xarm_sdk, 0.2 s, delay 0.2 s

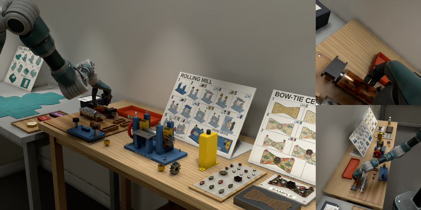R 635 -260 69, -5 4 -100, 80 -60 -6, 48, tips 15 15 125, 24 78 126, 6 78 126, -10 40 66, -21 40 59. Base. Camera -1207 -813 648, 95 13 -29, 14 -99 0
arm.set_servo_cartesian([634.9, -260.0, 68.5, -176.4, -0.3, 53.1])
arm.set_gripper_position(427)
arm.move_thumb(15.3, 14.8, 124.6)
arm.move_index(23.8, 77.8, 125.6)
arm.move_middle(6.3, 78.3, 125.6)
arm.move_ring(-9.8, 40.3, 65.9)
arm.move_little(-21.1, 39.5, 59.3)
base.move(0.0, 0.0, 0.0)

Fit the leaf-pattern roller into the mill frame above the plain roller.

arm.set_servo_cartesian([596.8, -227.8, 67.8, -184.2, -0.5, 52.7])
arm.move_thumb(15.1, 14.7, 124.7)
arm.move_middle(6.3, 78.4, 125.6)
arm.move_ring(-9.6, 39.7, 66.1)
arm.move_little(-21.6, 39.7, 58.7)
base.move(-0.1, 0.0, 0.0)
